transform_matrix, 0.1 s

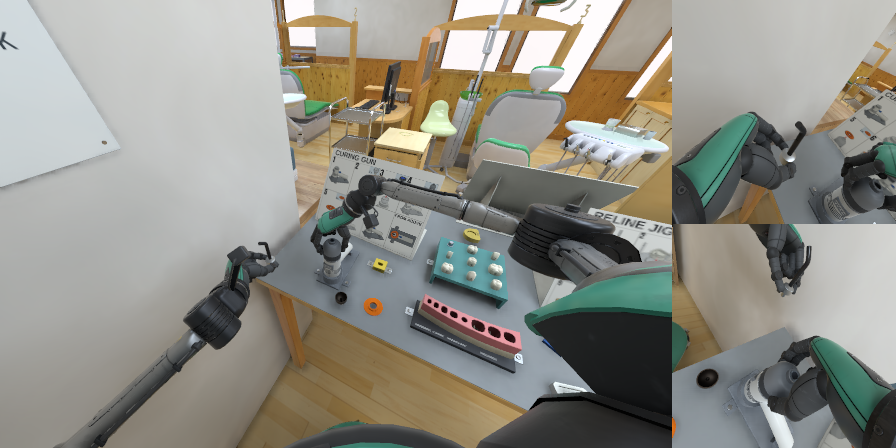R 505 -171 137, -1 -2 -100, 32 95 -2, 43, tips 16 17 124, 24 76 125, 6 75 125, -10 40 59, -21 40 54. L 479 2 179, 44 -70 -57, -85 -53 -1, 9, tips 15 -30 124, 15 -65 125, 7 -45 65, -10 -42 58, -22 -41 53. Base. Head -20 40. Camera 86 -29 611, 71 -26 -65, -34 -94 0
right matrix: -0.949 0.316 -0.011 0.505 0.317 0.948 -0.018 -0.171 0.004 -0.021 -1.000 0.137; gripper: 0.043; thumb: 0.016 0.017 0.124; index: 0.024 0.076 0.125; middle: 0.006 0.075 0.125; ring: -0.010 0.040 0.059; little: -0.021 0.040 0.054
left matrix: 0.294 -0.848 0.441 0.479 -0.484 -0.530 -0.697 0.002 0.824 -0.009 -0.566 0.179; gripper: 0.009; thumb: 0.015 -0.030 0.124; index: 0.015 -0.065 0.125; middle: 0.007 -0.045 0.065; ring: -0.010 -0.042 0.058; little: -0.022 -0.041 0.053
base: 0.000 0.000 0.000
head: -0.349 0.699

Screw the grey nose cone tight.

right matrix: -0.733 0.681 -0.005 0.505 0.681 0.732 -0.010 -0.172 -0.003 -0.011 -1.000 0.138; gripper: 0.029; thumb: 0.019 0.053 0.113; index: 0.022 0.056 0.120; middle: 0.006 0.056 0.119; ring: -0.010 0.040 0.058; little: -0.021 0.040 0.053
left matrix: 0.294 -0.848 0.441 0.479 -0.484 -0.530 -0.696 0.001 0.824 -0.009 -0.567 0.179; gripper: 0.000; thumb: 0.015 -0.036 0.122; index: 0.016 -0.059 0.124; middle: 0.007 -0.045 0.064; little: -0.021 -0.041 0.053
